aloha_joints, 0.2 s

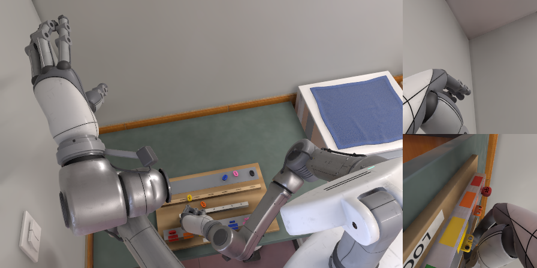R joints 47 25 -100 97 -23 -87 45, 577 -53 36, 64 -58 -50, 67 74 0, 0, tips 19 45 123, 20 56 124, 7 48 71, -11 45 62. L joints 83 10 15 137 17 -101 37, 504 148 852, 77 -62 -17, -35 -19 -92, 104, tips 9 10 133, 25 -112 135, 6 -113 135, -11 -113 131. Torso joints 811. Base. Camera -7 313 1235, 52 -39 -76, -66 -75 -8
[1.454, 0.171, 0.253, 2.396, 0.301, -1.771, 0.649, 1.00, 0.009, 0.010, 0.133, 0.025, -0.112, 0.135, 0.006, -0.113, 0.135, -0.011, -0.113, 0.131, 0.817, 0.442, -1.737, 1.692, -0.394, -1.511, 0.779, 0.00, 0.019, 0.045, 0.123, 0.020, 0.056, 0.124, 0.007, 0.048, 0.071, -0.011, 0.045, 0.062, 0.811, 0.000, 0.000, 0.000]

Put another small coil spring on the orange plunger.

[1.454, 0.171, 0.253, 2.396, 0.302, -1.772, 0.649, 1.00, 0.009, 0.010, 0.133, 0.025, -0.112, 0.135, 0.006, -0.113, 0.135, -0.011, -0.113, 0.131, 0.819, 0.444, -1.733, 1.700, -0.392, -1.516, 0.773, 0.00, 0.020, 0.055, 0.118, 0.021, 0.049, 0.120, 0.007, 0.048, 0.071, -0.011, 0.045, 0.063, 0.811, 0.000, 0.000, 0.000]
